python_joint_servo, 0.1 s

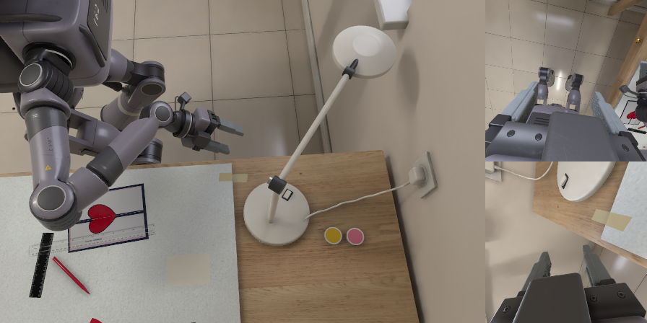R joints 106 82 -115 135 -146 59 -40, 463 -342 211, 80 -6 -60, -57 -39 -72, 58. L joints 141 -3 -110 57 144 -102 57, 403 -7 465, 0 0 -100, 0 -100 0, 94. Torso joints 204. Camera 473 -807 1186, 2 38 -92, 100 -6 -1
right.servo_j([1.858, 1.434, -2.009, 2.356, -2.552, 1.035, -0.694])
right.gripper.move(0.058)
left.servo_j([2.464, -0.045, -1.913, 1.001, 2.506, -1.787, 0.990])
left.gripper.move(0.094)
torso.move(0.204)

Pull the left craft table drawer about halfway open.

right.servo_j([1.826, 1.172, -1.989, 2.279, -2.483, 1.284, -0.513])
